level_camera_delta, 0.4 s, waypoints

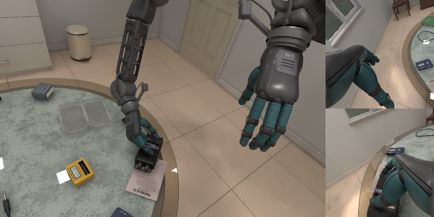R 57 556 426, 75 63 -19, -25 0 -97, 37, tips 15 11 125, 14 84 126, 7 43 70, -10 41 63. L 203 241 267, -1 100 1, 23 0 97, 96, tips 15 12 123, 21 -106 124, 4 -106 125, -13 -107 122. Camera 620, 11 67 74, 99 -16 0

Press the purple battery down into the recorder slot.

R498487503518526510519t500487500i500511500m499500505r500500502 L501500500500500500500
